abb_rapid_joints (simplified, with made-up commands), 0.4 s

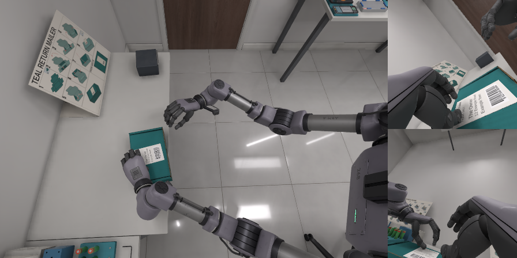R joints 38 4 66 96 -61 -62, 688 -55 946, 29 85 -44, 44 29 85, 33, tips 15 23 124, 23 70 125, 5 70 125, -13 71 121, -33 71 110. L joints 44 -1 61 49 -51 -51, 767 118 890, 45 -36 -82, -63 51 -58, 21, tips 16 -33 123, 22 -69 125, 5 -69 125, -13 -70 121, -33 -70 109. Torso joints 382. Base. Camera 500 231 1667, 13 -38 -91, -92 -39 3
T_ROB_R: MoveAbsJ [38.3,4.4,65.8,96.0,-60.7,-61.7], v10, fine, tool0;
T_ROB_R: g_MoveTo 32.6;
T_ROB_R: Set_thumb [15.3,22.8,124.3];
T_ROB_R: Set_index [22.6,70.3,125.2];
T_ROB_R: Set_middle [5.0,70.3,125.3];
T_ROB_R: Set_ring [-12.9,70.6,121.5];
T_ROB_R: Set_little [-33.1,71.0,109.5];
T_ROB_L: MoveAbsJ [44.5,-1.2,61.3,49.0,-50.5,-50.7], v10, fine, tool0;
T_ROB_L: g_MoveTo 21.1;
T_ROB_L: Set_thumb [16.4,-33.1,122.5];
T_ROB_L: Set_index [22.5,-69.2,125.1];
T_ROB_L: Set_middle [5.0,-69.2,125.4];
T_ROB_L: Set_ring [-12.8,-70.1,121.3];
T_ROB_L: Set_little [-32.9,-70.1,109.4];
Set_torso [381.9];
Set_base [0.0,0.0,0.0];

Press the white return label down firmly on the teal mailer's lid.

T_ROB_R: MoveAbsJ [38.1,4.4,66.2,95.9,-60.7,-61.5], v10, fine, tool0;
T_ROB_R: g_MoveTo 32.7;
T_ROB_R: Set_thumb [15.0,22.6,124.3];
T_ROB_R: Set_index [22.3,70.6,125.4];
T_ROB_R: Set_middle [5.0,70.4,125.3];
T_ROB_R: Set_ring [-13.0,70.7,121.5];
T_ROB_R: Set_little [-32.6,71.3,109.5];
T_ROB_L: MoveAbsJ [44.4,-1.3,60.4,49.4,-49.9,-51.5], v20, fine, tool0;
T_ROB_L: g_MoveTo 39.1;
T_ROB_L: Set_thumb [13.3,-14.3,125.5];
T_ROB_L: Set_index [22.5,-69.2,125.5];
T_ROB_L: Set_middle [5.0,-69.3,125.8];
T_ROB_L: Set_ring [-13.1,-70.1,121.3];
T_ROB_L: Set_little [-33.1,-70.0,109.4];
Set_base [0.2,-0.1,0.0];
